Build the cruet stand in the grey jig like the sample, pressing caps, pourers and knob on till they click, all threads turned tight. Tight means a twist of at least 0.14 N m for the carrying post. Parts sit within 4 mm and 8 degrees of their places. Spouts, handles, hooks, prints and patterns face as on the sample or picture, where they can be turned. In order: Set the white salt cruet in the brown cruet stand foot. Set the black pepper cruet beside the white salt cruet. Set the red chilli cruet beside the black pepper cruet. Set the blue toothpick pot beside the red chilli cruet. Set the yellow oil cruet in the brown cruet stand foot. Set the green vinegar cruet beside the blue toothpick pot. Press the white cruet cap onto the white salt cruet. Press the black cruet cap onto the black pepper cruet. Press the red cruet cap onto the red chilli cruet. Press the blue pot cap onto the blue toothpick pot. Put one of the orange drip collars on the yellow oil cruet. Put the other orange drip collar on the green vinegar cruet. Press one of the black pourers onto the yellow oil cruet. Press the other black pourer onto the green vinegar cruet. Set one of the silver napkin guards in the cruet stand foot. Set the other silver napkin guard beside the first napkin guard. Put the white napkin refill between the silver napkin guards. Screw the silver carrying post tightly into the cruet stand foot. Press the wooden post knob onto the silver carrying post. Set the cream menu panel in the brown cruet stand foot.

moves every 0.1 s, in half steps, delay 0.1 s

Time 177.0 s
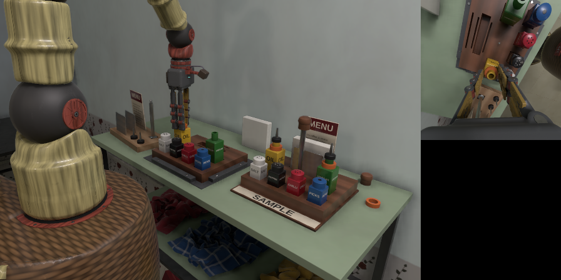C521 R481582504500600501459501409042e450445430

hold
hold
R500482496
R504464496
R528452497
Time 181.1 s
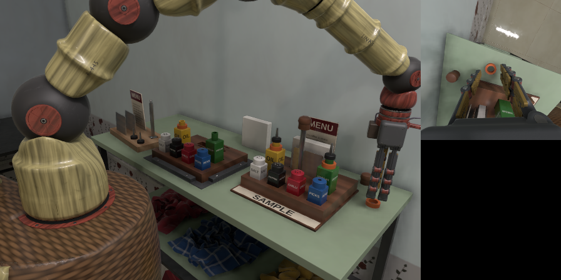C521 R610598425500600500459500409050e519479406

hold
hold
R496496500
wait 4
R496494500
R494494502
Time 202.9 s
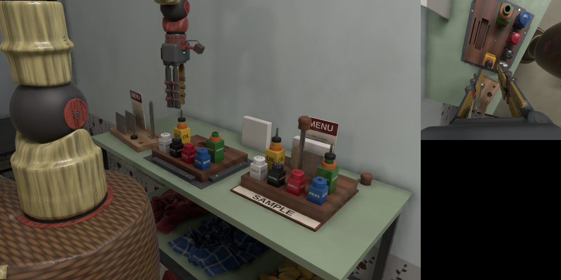C521 R476562503500600501459501409037e443438419

R402504513
R405530525498500502500
R413542537
R422552545
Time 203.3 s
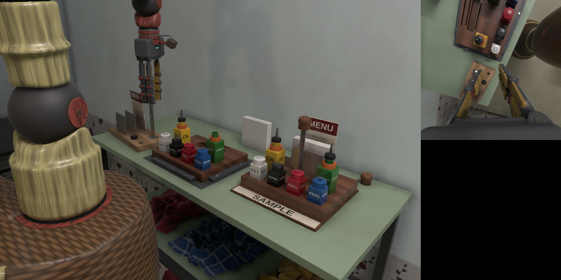C521 R456561506501600501459501409041e438437418

R430558550
R438566556
R448568558
R462564553
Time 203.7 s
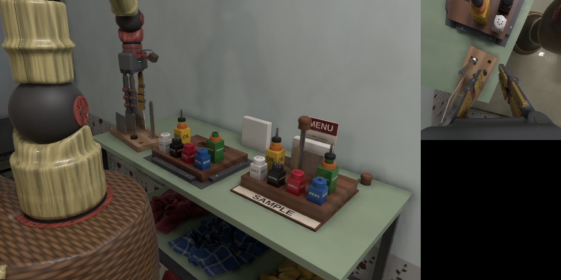C521 R441574517500600500459500409041e434443432

R475556541
R487542526502500500500
R496530512
R498514502
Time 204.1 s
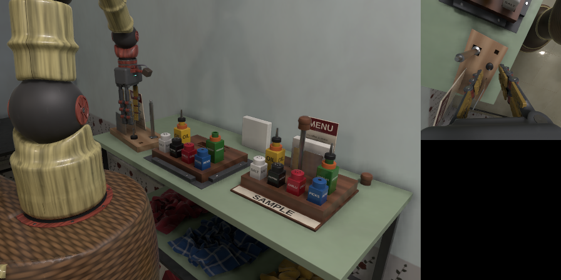C521 R434586527500600499459500409041e433451445

R500504498
hold
R500498498
hold
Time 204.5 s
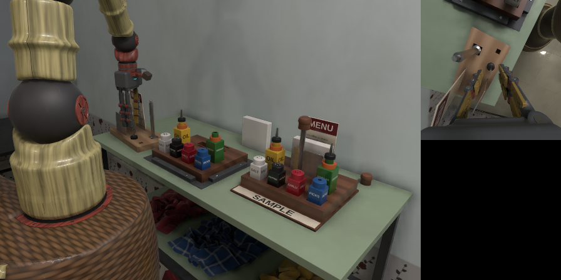C521 R434588527500600500459500409041e432452446

hold
hold
R500516496
R500536496
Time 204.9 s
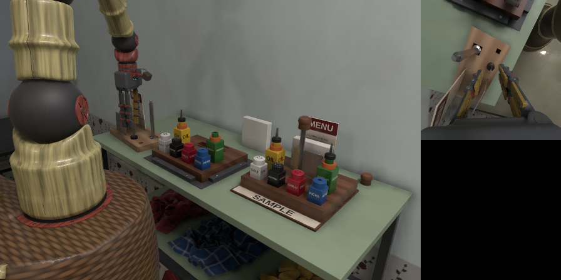C521 R434589528500600500459500409041e432452447

R500550496
R502548498502500500478
R502538496
R500522498
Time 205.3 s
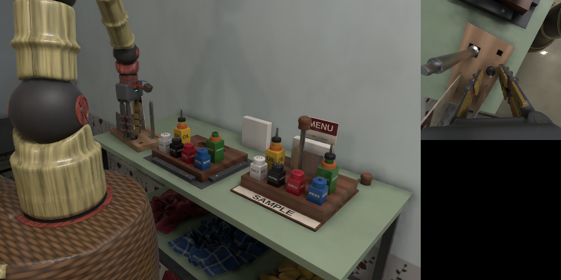C521 R434600528500600500459500409041e433456451

R500508496
hold
hold
hold
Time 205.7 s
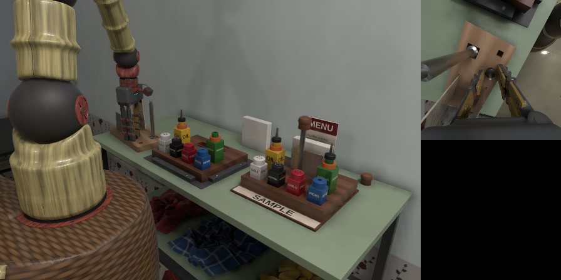C521 R434601527500600501459501409031e433457453

hold
hold
R500494498
R500486498500500500492
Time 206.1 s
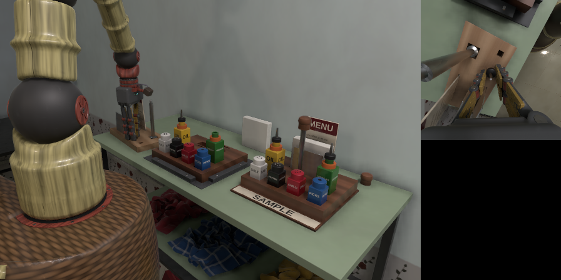C521 R434601527500600501459501409024e433458453

R500476498
R502466494
R511450478500502500500
R521436461500506500500
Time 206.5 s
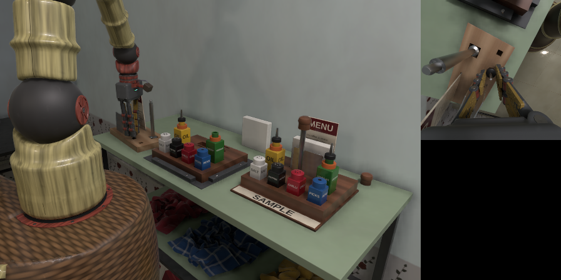C521 R434597527500600501459501409024e433456451

R538434441500508500500
R551442428498508500500
R561450424498508500500
R567456424498508500500
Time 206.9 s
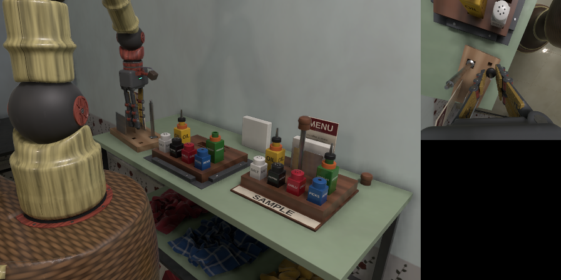C521 R443584514500600501454501411024e435446437

R571460426498508500500
R575464429498508500500
R580466431498508498500
R584470435498508498500
